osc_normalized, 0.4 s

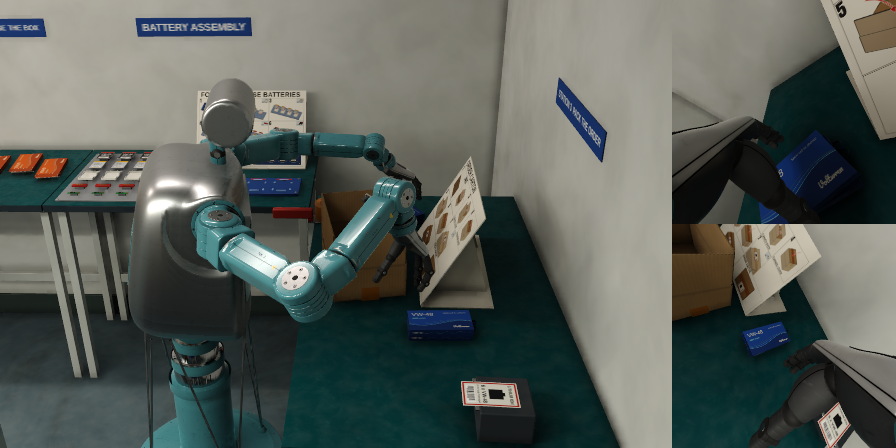R 476 -344 223, -36 -9 -93, 90 24 -37, 96, tips 15 -11 123, 21 104 125, 4 104 126. L 681 405 66, 0 0 -100, -95 -31 0, 96, tips 15 12 123, 22 -106 124, 4 -107 126. Base. Camera 117 -1711 1066, 14 88 -45, 99 -17 -1

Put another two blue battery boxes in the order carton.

[0.000, 0.000, 0.000, 0.000, 0.000, 0.000, -1.00, 0.000, 0.000, 0.000, 0.000, 0.000, 0.000, 0.000, 0.000, 0.000, -0.014, 0.011, -0.255, 0.000, 0.000, 0.000, -1.00, 0.000, 0.000, 0.000, 0.000, 0.000, 0.000, 0.000, 0.000, 0.000, 0.000, 0.000, 0.000]
